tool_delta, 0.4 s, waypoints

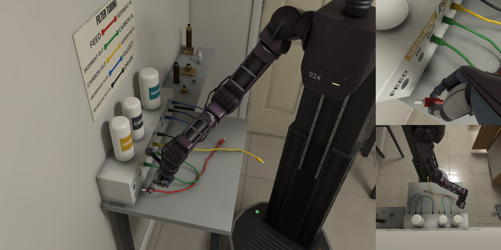R -126 947 729, -53 71 -46, 15 61 78, 2, tips 10 28 105, 18 48 107, 5 38 52, -8 36 47, -18 35 42. Base. Camera 1851, 0 67 75, 100 0 0

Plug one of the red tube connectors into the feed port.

R508504506499504503498t506515495i497485494m500500500r500499500l500499501 B500500500
